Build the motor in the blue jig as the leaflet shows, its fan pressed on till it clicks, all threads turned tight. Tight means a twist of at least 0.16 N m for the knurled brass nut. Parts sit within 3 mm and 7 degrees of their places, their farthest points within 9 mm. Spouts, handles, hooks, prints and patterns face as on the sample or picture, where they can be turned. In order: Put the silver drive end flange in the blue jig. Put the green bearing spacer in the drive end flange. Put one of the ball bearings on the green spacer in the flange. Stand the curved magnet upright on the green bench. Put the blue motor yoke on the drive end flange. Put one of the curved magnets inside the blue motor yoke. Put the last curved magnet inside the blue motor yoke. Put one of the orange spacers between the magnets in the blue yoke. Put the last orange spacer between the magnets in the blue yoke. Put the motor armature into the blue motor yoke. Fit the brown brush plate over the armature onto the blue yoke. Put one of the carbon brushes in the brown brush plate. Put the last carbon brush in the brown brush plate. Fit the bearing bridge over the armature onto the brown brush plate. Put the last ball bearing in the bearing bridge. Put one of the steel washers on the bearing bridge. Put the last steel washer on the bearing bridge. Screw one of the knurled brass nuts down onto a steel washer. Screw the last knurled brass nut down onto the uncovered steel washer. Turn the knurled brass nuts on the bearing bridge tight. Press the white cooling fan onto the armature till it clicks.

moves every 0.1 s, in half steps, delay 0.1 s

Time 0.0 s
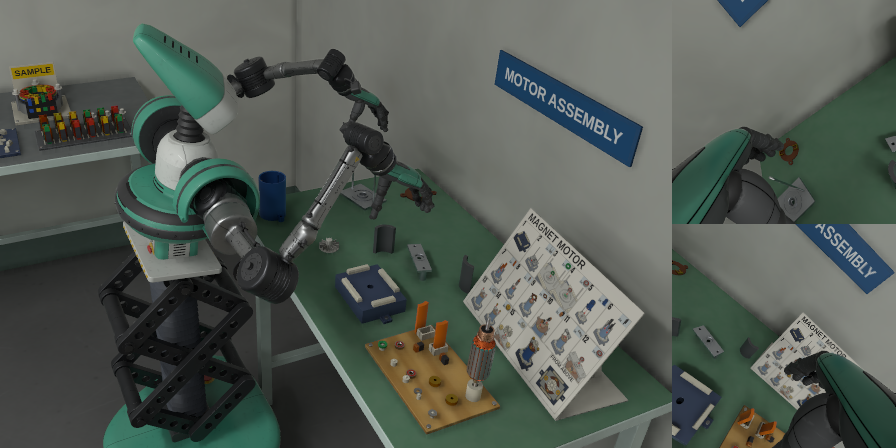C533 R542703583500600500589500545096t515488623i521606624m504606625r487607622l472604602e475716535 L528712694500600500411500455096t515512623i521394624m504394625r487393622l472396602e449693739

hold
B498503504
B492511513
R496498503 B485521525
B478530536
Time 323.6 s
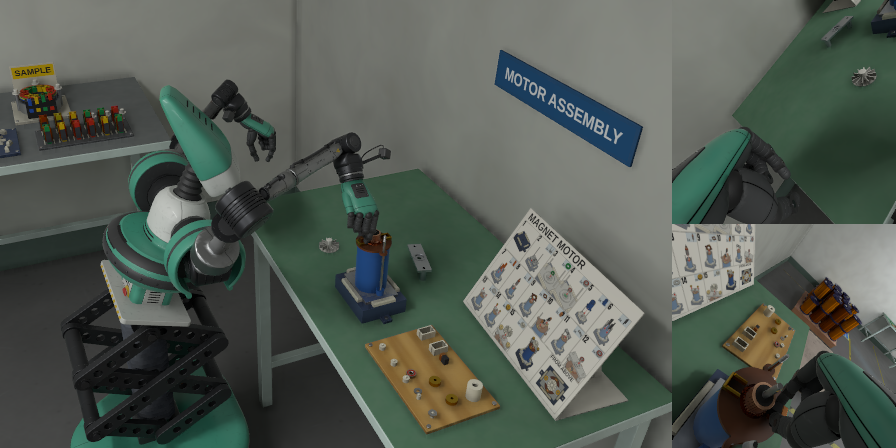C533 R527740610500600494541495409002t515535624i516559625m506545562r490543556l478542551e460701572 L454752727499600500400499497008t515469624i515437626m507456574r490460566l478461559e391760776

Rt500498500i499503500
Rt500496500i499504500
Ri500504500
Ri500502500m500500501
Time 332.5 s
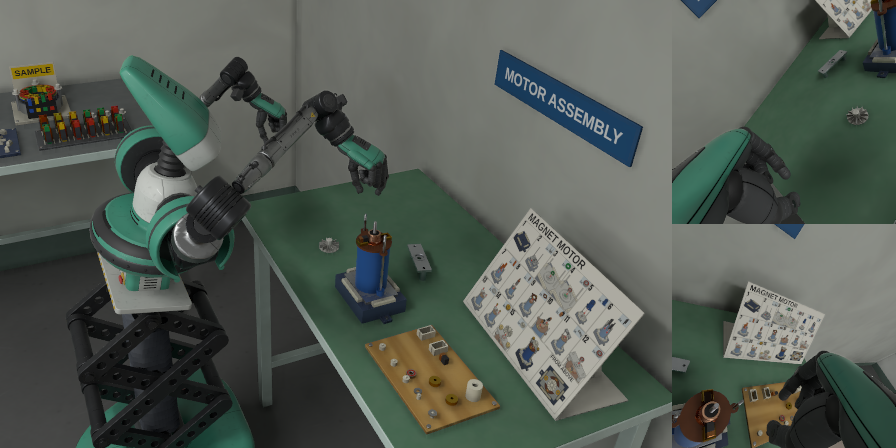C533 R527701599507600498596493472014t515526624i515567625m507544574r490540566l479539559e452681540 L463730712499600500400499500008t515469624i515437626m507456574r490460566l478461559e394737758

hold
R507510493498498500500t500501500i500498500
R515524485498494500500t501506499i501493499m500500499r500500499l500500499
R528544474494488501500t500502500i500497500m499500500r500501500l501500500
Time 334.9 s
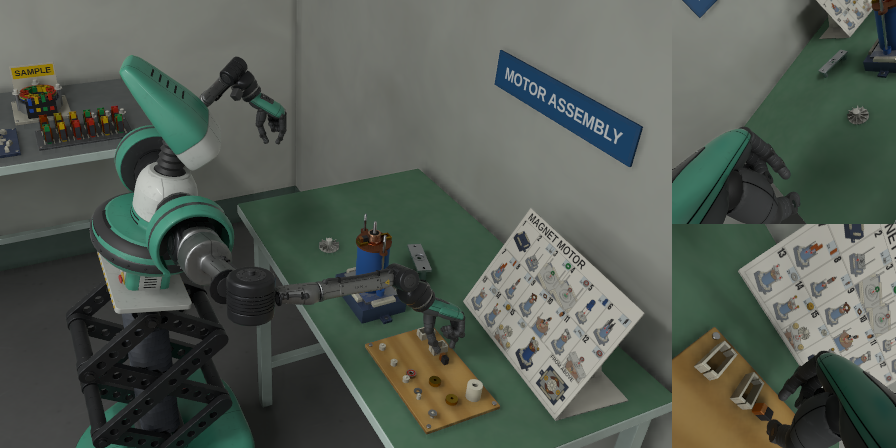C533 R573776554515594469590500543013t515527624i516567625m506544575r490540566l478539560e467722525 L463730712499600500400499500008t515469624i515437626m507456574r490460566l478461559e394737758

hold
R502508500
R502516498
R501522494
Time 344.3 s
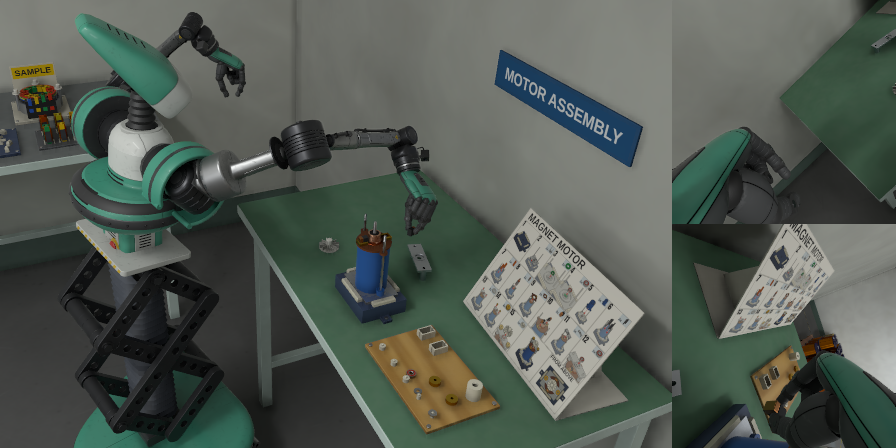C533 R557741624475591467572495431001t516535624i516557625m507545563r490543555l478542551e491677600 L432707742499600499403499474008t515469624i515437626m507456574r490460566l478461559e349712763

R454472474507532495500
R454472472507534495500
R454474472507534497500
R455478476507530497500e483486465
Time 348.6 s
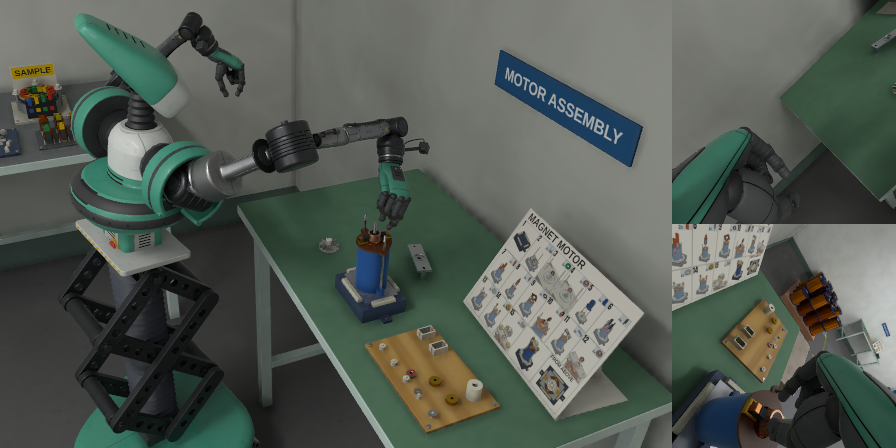C533 R540731615471595486540499408010t515529624i515565626m506544574r490541566l479539560e484670585 L431707742499600499403499474008t515469624i515437626m507456574r490460566l478461559e349712763

hold
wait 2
Rt500499500i500502500m500500501
Rt499490502i500512502m499501511
Rt499476503i501525502m498513534
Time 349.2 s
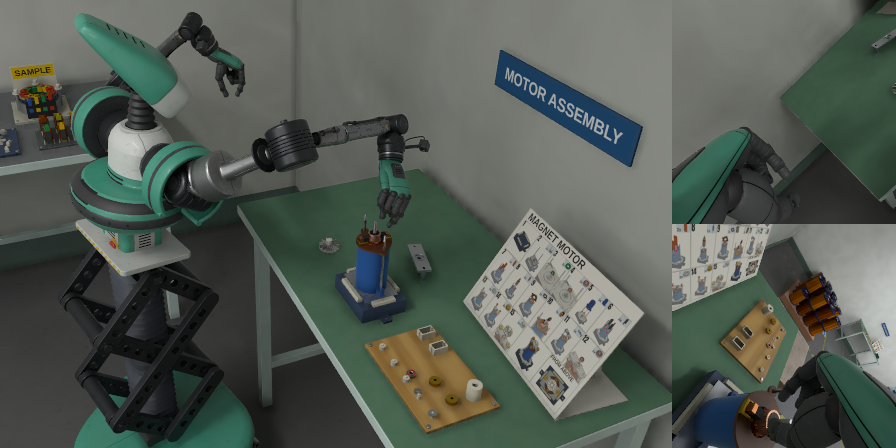C533 R540730615471595486540499408011t515529624i515566626m506544574r490541566l479539560e484670585 L431707742499600499403499474008t515469624i515437626m507456574r490460566l478461559e349712763

Rt500466500i504532499m498543547
Rt501470496i506525497m499557536
Ri507515497m502543515
Rm503524501
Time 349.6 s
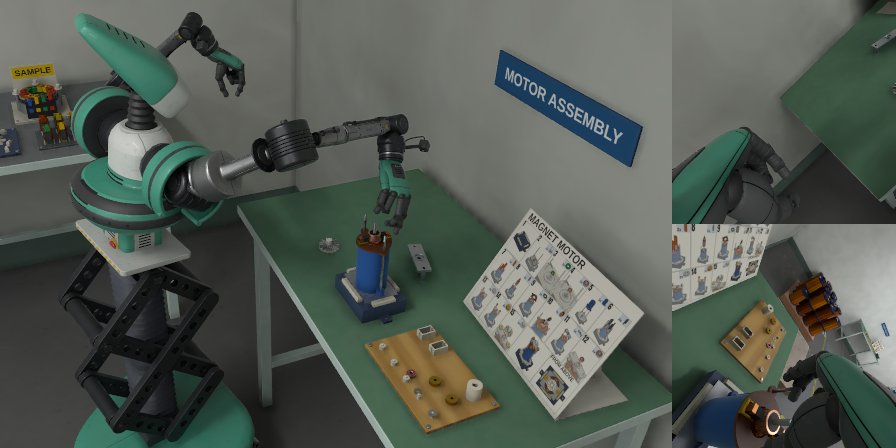C533 R540730615471595486540499408080t515496625i519600626m504582624r490541566l479539560e484670585 L432707742499600499403499474008t515469624i515437626m507456574r490460566l478461559e349712763

hold
hold
hold
hold
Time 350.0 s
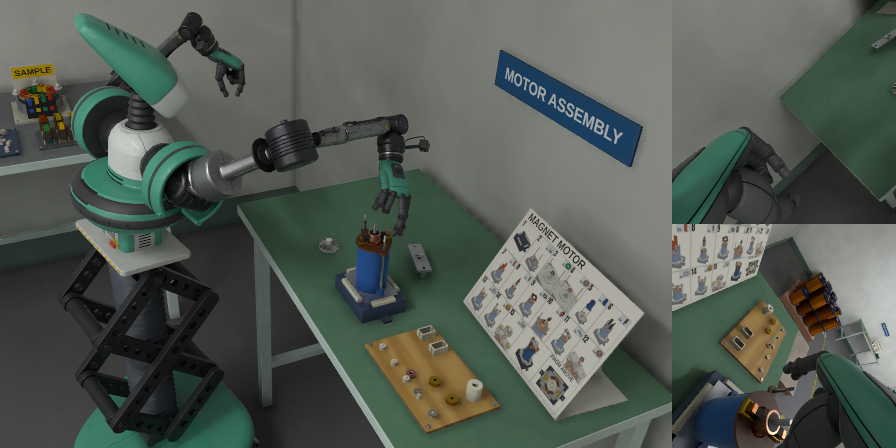C533 R540730615471595486540499408096t515488623i524605624m507606625r490541566l479539560e484670585 L432707742499600499403499474008t515469624i515437626m507456574r490460566l478461559e349712763

R505508507502492500500t500511502i500495501m500494500
R511518514506484497500t500516502i500490501m500488500
R517528523507474497500t500516501i500487500m500487500
R522534530507468497500t500511500i500489500m500487500
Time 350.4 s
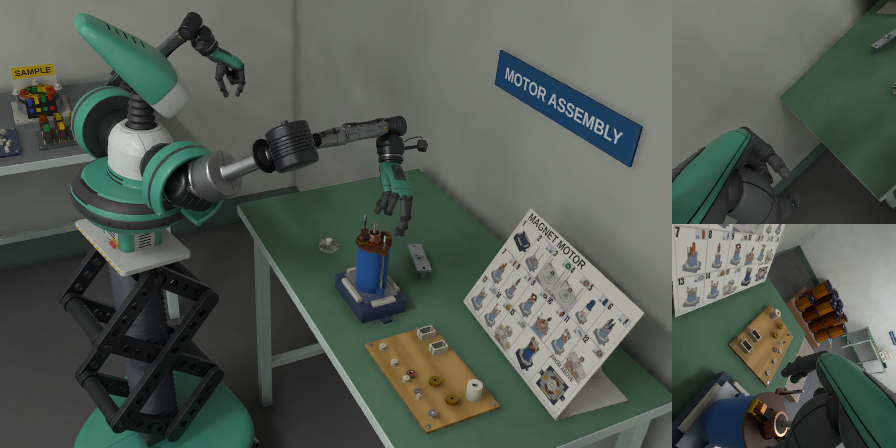C533 R542733617473595486547501412082t515500625i523597626m507597625r490541566l479539560e484670585 L431707742499600499403499474008t515469624i515437626m507456574r490460566l478461559e349712763

R525538532507466495500t500509500i500489500m500488501
R525538532509464494500i500495500m500495500
R523540532511464494500i500496500m500495500
R523538532511464494500t500503500i500499500m500498500
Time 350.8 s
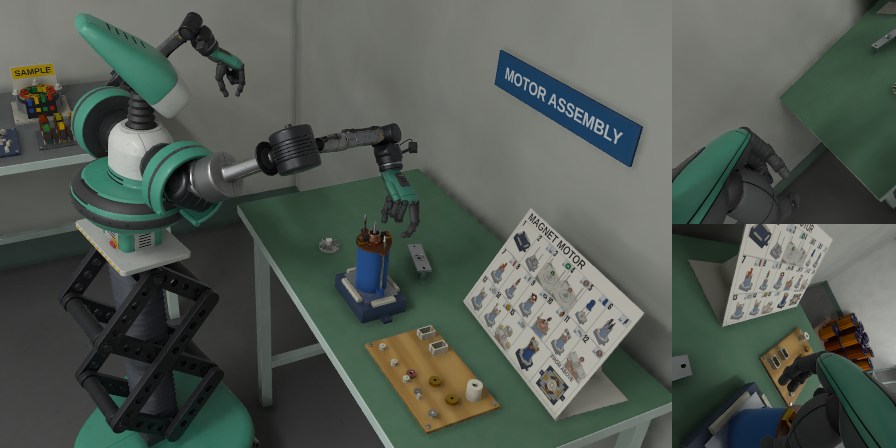C533 R548741624480597485569503427059t515511625i523585625m507585625r490541566l479539560e486673586 L432707742499600499403499474008t515469624i515437626m507456574r490460566l478461559e349712763

R525538532509464494500t500515498i500493500m499492499r500500498l500500498
R525538532509464494500t500501500i500499500m500499500r500499500l500501500
R525538532509464494500t500496500i500499500l500500501
R525538532511464494500r500500501l500500501
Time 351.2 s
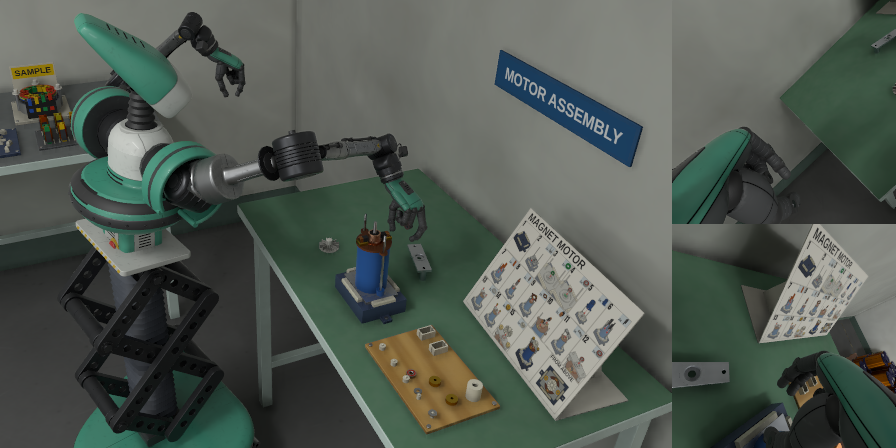C533 R553750631487598487586504449049t515517624i523582626m506580625r490540565l479539559e487676585 L432707742499600499403499474008t515469624i515437626m507456574r490460566l478461559e349712763

R524540530511466494500
R524538530509466494500
R525538532509464494500
R527538532511464494500
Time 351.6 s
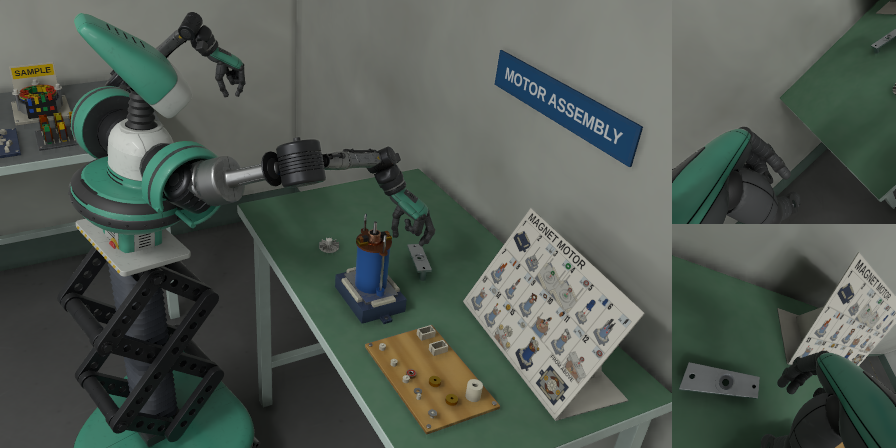C533 R559758638493599490596504473055t515512624i523582626m507582625r490540566l479539560e489680584 L431707742499600499403499474008t515469624i515437626m507456574r490460566l478461559e349712763

R526538530511464494500
R526538530509464494500
R526538530509466494500
R526538528509468494500
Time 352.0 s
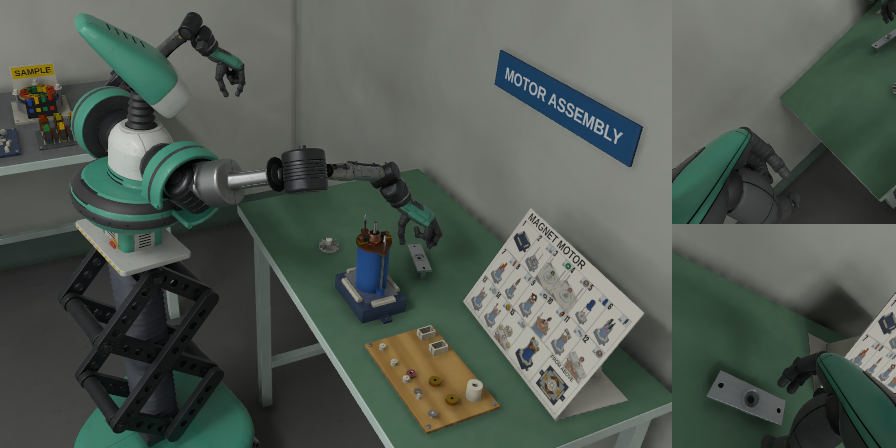C533 R565767645499600495600501501055t515512624i523582626m507582625r490540566l479539560e491684584 L431707742499600499403499474008t515469624i515437626m507456574r490460566l478461559e349712763

R518534517507478497500
R507528507504490497500
R502516502
R500504500502498500500
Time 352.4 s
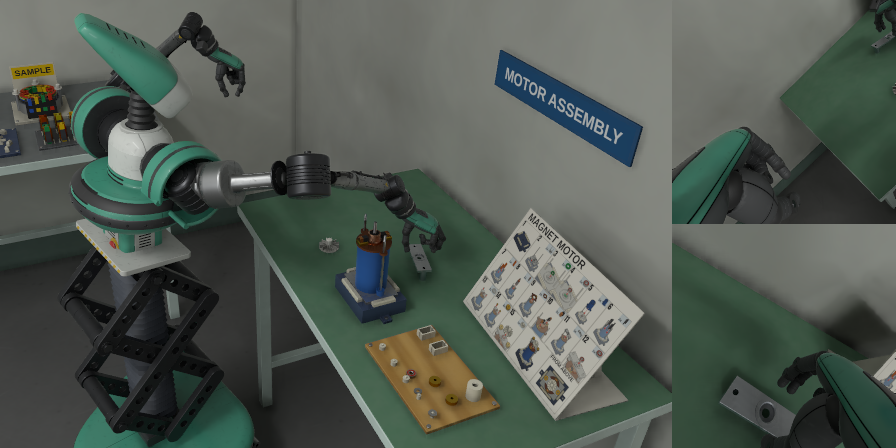C533 R568774649501600499599499514055t515512624i523582626m507582625r490540566l479539560e493688586 L432707742499600499403499474008t515469624i515437626m507456574r490460566l478461559e349712763

hold
hold
R500508500
R500520500
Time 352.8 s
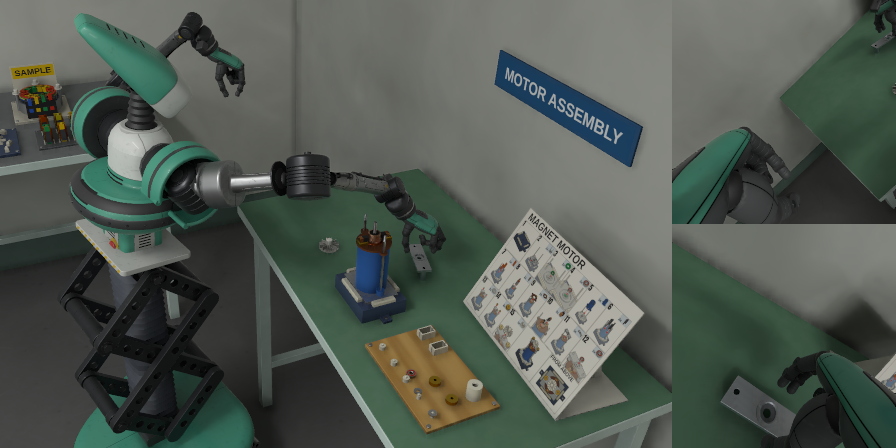C533 R568774649501600500599499515055t515512624i523582626m507582625r490540566l479539560e493689586 L431707742499600499403499474008t515469624i515437626m507456574r490460566l478461559e349712763

R502528502
R502530502500502498500
R500524500
R500514500
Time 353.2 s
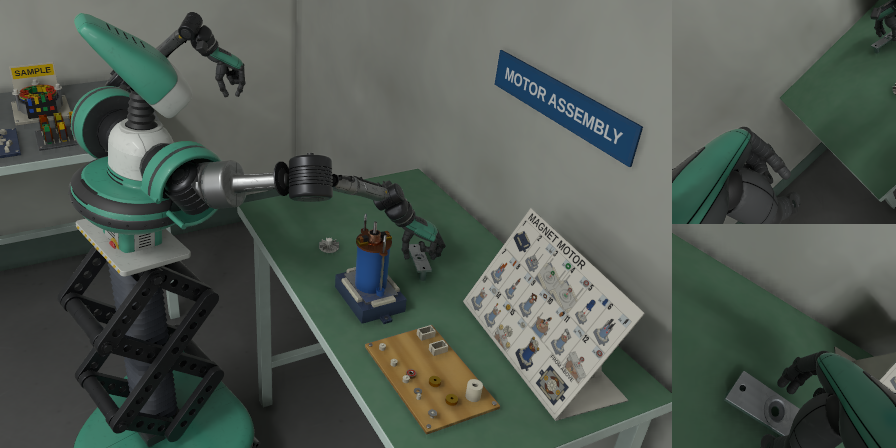C533 R568780649502600499599498514055t515512624i523582626m507582625r490540566l479539560e494690588 L432707742499600499403499474008t515469624i515437626m507456574r490460566l478461559e349712763

hold
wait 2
Rt500506500i500495500m500495500
hold
Ri500495500m500495500
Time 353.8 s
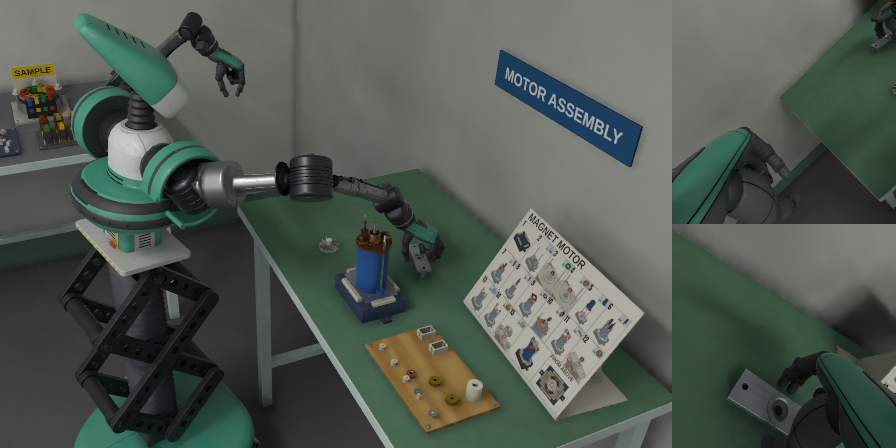C533 R568781649502600500599498514053t515513624i523581626m507581625r490540566l479539560e494691589 L432707742499600499403499474008t515469624i515437626m507456574r490460566l478461559e349712763

Rt500504500i500495500m500495500
Rt500504500i500495500m500495500
Rt500504500i500495500m500495500
Rt500504500i500495500m500495500
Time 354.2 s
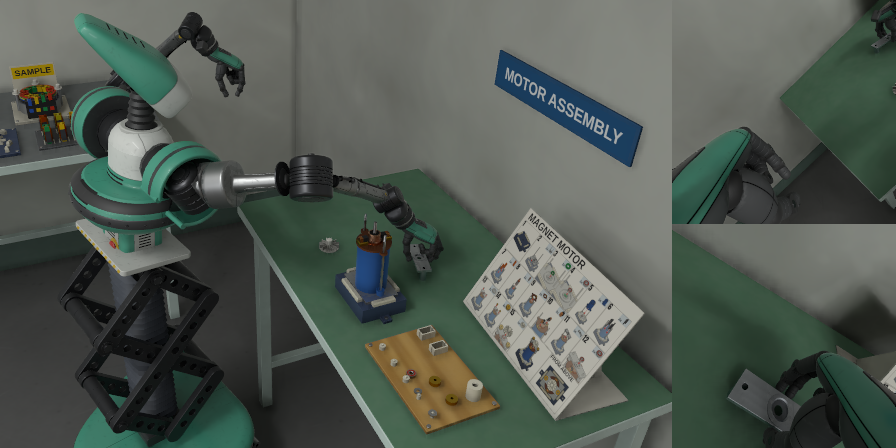C533 R568781649502600500599498514039t515519624i523574626m507574625r490540566l479539560e494691589 L432707742499600499403499474008t515469624i515437626m507456574r490460566l478461559e349712763

Rt500499500i500494500m500495500
Rt500506499i500497499m500497499
Rt501518496i499493498m499494497r500500497l500500498
Rt502529492i499489497m499490496
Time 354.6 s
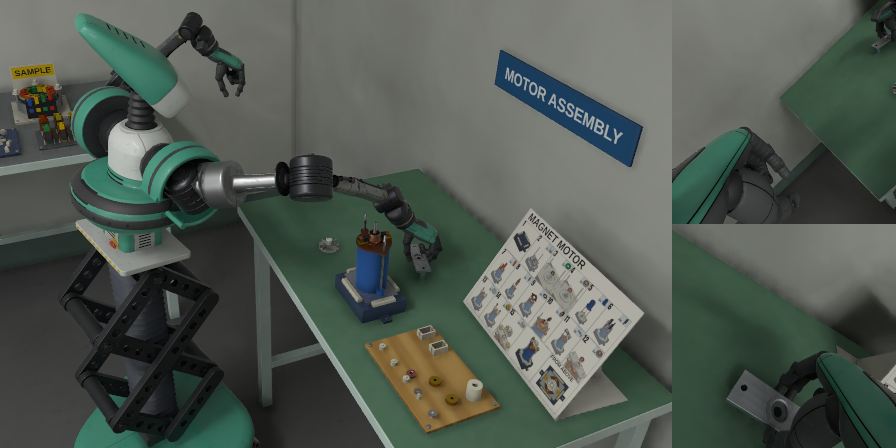C533 R568781649502600500599498514036t515519625i524570626m507570626r490540566l479539560e494691589 L432707742499600499403499474008t515469624i515437626m507456574r490460566l478461559e349712763

Rt502529491i499487496m499488495r500500497l501500497
Rt503529491i499486496m500486495r500500497
Rr500500497l501501498
Rr500500497l500500498
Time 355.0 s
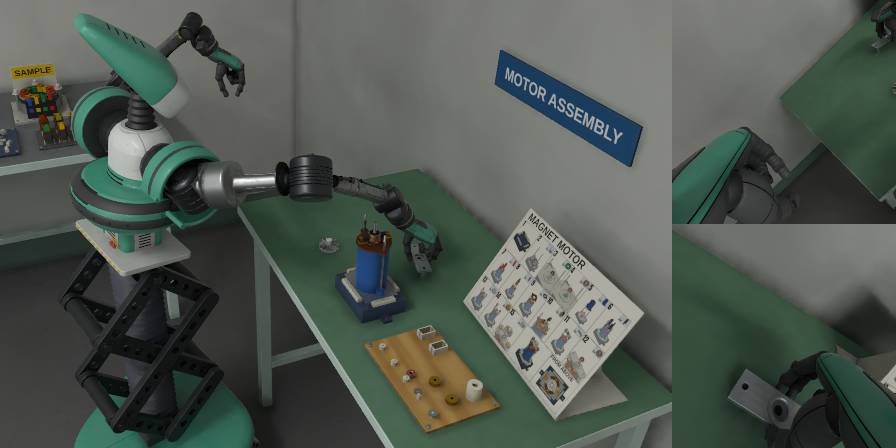C533 R568781649502600499599498514033t515522624i524570625m506570625r490540562l479539556e494691589 L432707742499600499403499474008t515469624i515437626m507456574r490460566l478461559e349712763

Rr500500497l500500498
hold
Rr500501497l500501498
R498496500
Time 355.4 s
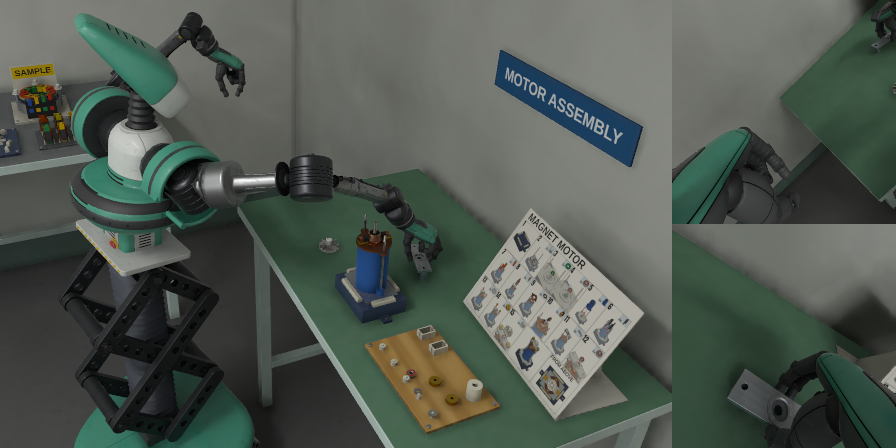C533 R568781649502600500599498514033t515522624i524570625m507570625r490540559l479540554e494691589 L432707742499600499403499474008t515469624i515437626m507456574r490460566l478461559e349712763

R498492500
R500486500r499501499l500501498
R500484500
R498484500
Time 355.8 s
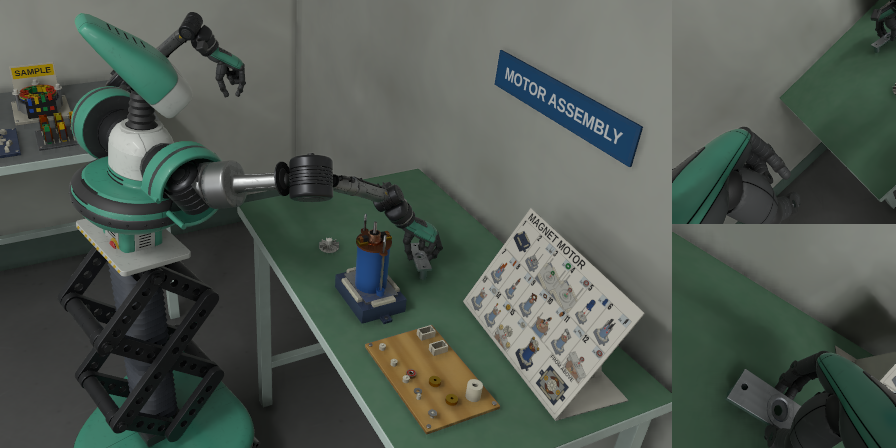C533 R568780649502600499599498514033t515522624i524570625m507570625r490541557l478541551e494691588 L432707742499600499403499474008t515469624i515437626m507456574r490460566l478461559e349712763

R498484500r500502499
R500486500
R500490500
hold
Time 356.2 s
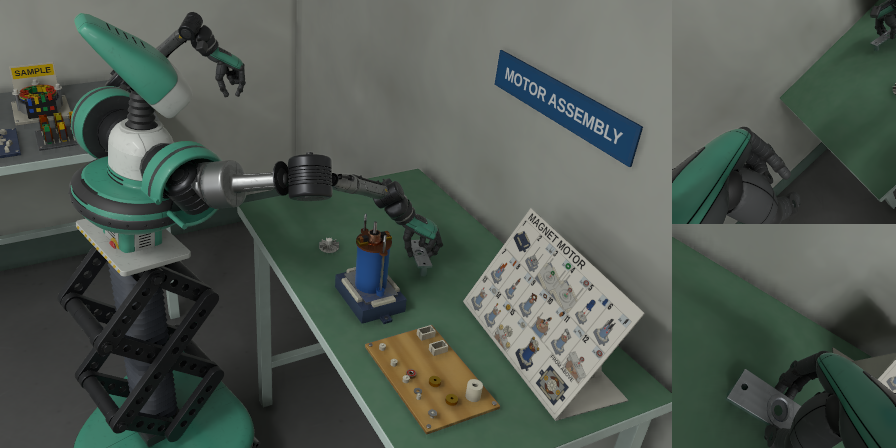C533 R568778649502600499599498514033t515522624i524570625m507570625r490543556l478541551e494690587 L432707742499600499403499474008t515469624i515437626m507456574r490460566l478461559e349712763

hold
hold
R495486493500498500500
R487472486500496500500
R473450475500494500500
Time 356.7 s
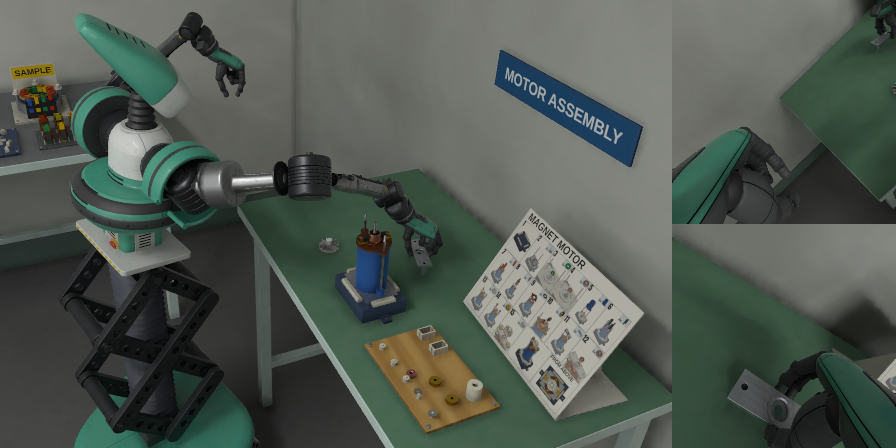C533 R568777649502600499599498515033t515522624i524570625m507570625r490543556l478541551e493689586 L432707742499600499403499474008t515469624i515437626m507456574r490460566l478461559e349712763

R463432465500492500500
R455418458500490502500
R452410454500488502500
R450408455500486500500
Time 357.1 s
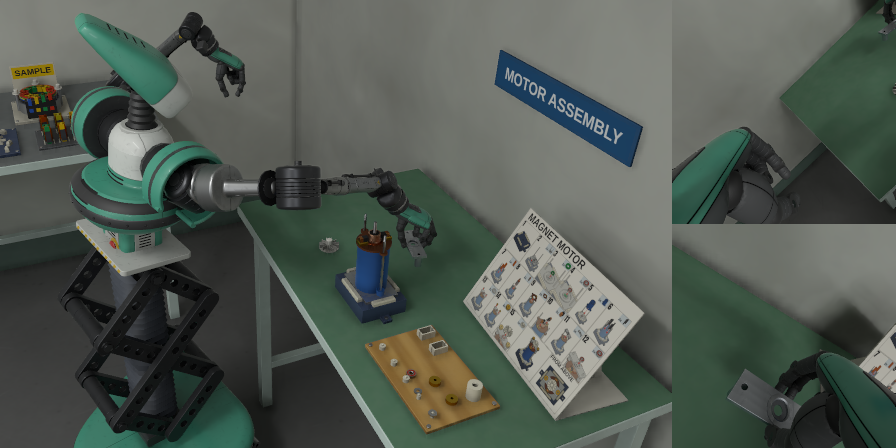C533 R561763641502600499598498520033t515522624i524570625m507570625r490543556l478541551e487688571 L432707742499600499403499474008t515469624i515437626m507456574r490460566l478461559e349712763

R450408455498486500500
R451408457498488502500
R451408457498488502500
R452408452498486500500
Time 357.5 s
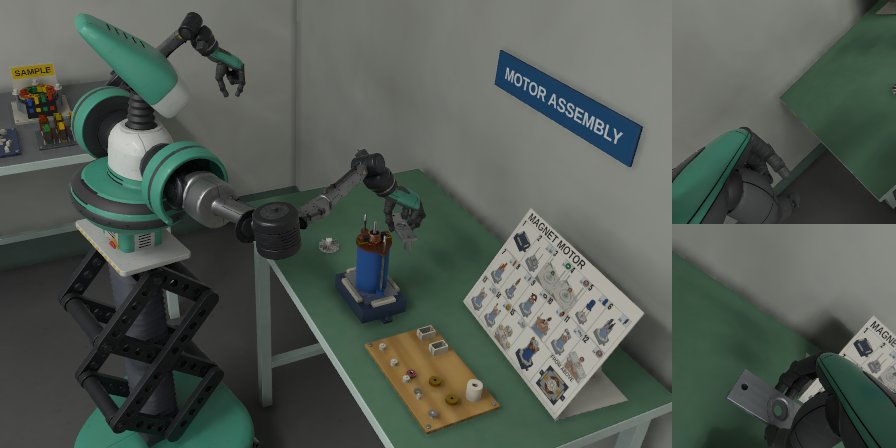C533 R551744631502600499596498528033t515522624i524570625m507570625r490543556l478541551e477706554 L432707742499600499403499474008t515469624i515437626m507456574r490460566l478461559e349712763

R453408446498488500500
R452408444498488500500
R453412448498488500500
R459444455498490502500
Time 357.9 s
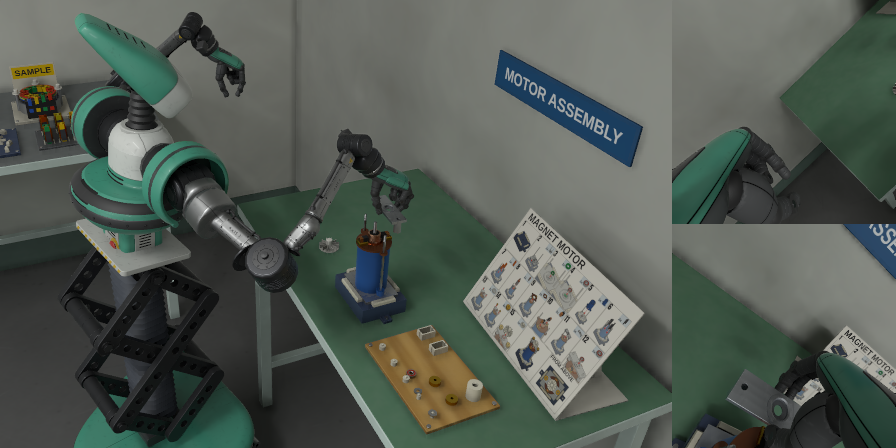C533 R541725620502600500593498536033t515522624i524570625m507570625r490543556l478541551e475725554 L432707742499600499403499474008t515469624i515437626m507456574r490460566l478461559e349712763

R466478464498494502500t504529491i497485496m499487496
R482508479498496502500
R495520493
R498516500
